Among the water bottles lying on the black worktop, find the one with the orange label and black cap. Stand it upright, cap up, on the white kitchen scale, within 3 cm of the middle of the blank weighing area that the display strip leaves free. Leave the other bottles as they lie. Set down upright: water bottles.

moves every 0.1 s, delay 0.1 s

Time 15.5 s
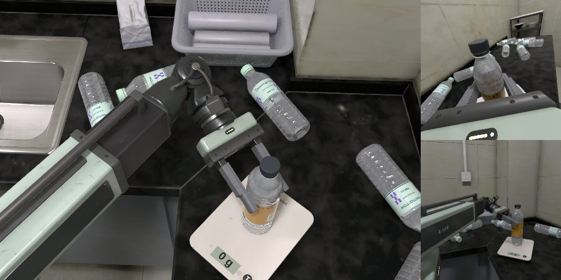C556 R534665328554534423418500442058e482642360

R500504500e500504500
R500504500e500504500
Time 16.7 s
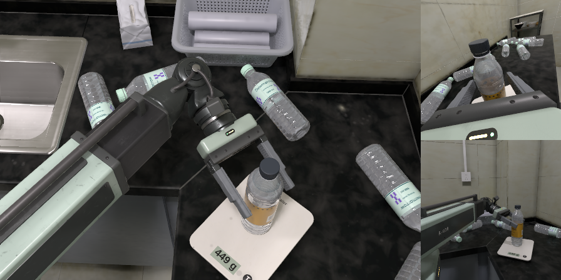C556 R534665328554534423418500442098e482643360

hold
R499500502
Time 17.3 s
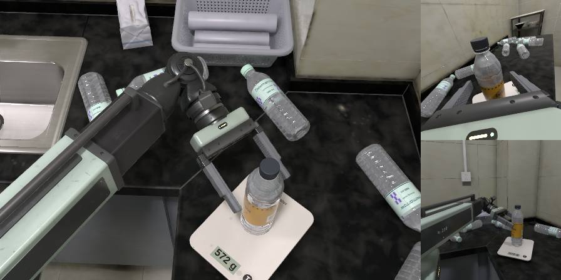C556 R530665334556534424419500441100e479643363

R465500542500495500500
R464500540500495500500
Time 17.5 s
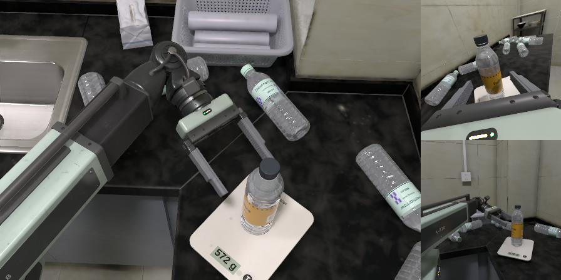C556 R523665342558534426421500438100e472643369

R470500532500496500500
R478501523500498500500
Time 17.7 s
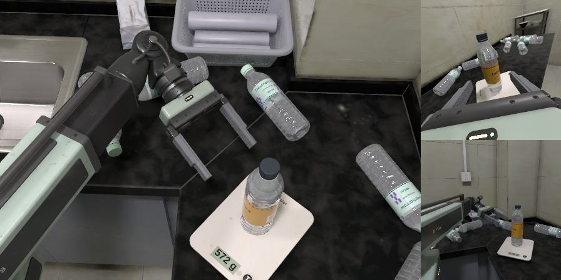C556 R517665349560534428423500436100e464643375

R489501512
hold
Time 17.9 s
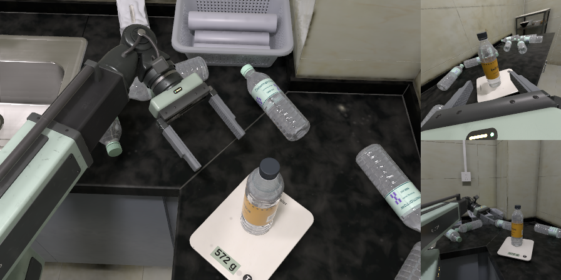C556 R512665355562534429425500434100e459643379

hold
hold
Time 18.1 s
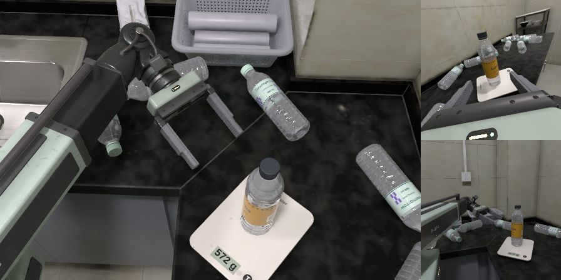C556 R511665355562534429425500434100e459643380

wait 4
R499500500
hold
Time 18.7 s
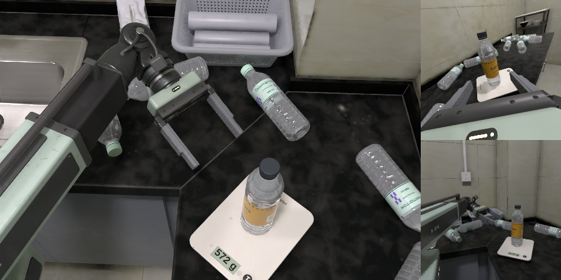C556 R511665355562534429424500434100e459643380

R500500500
hold
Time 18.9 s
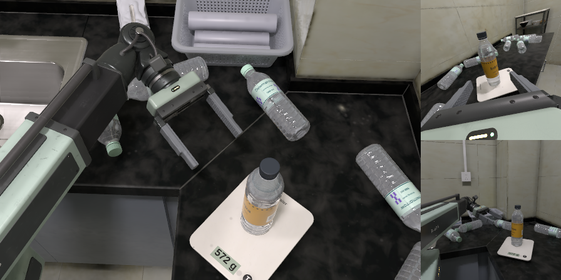C556 R511665355562534429424500434100e459643380

hold
hold
